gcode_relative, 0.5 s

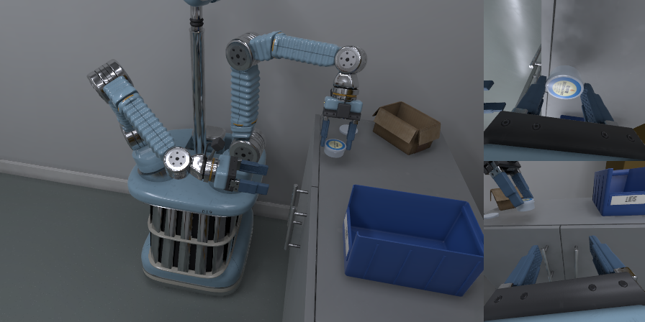R 390 295 21, -12 98 -14, 98 14 11, 80. L 248 474 71, 34 1 -94, 0 100 1, 59. Camera 1114 349 621, -79 -12 -60, -19 98 4

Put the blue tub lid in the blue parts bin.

T1 G91 G1 X0.7 Y54.3 Z-4.0 A5.7 B6.3 C-5.7 S80.0
T2 G91 G1 X87.9 Y-70.6 Z4.5 A0.0 B0.0 C0.0 S49.2
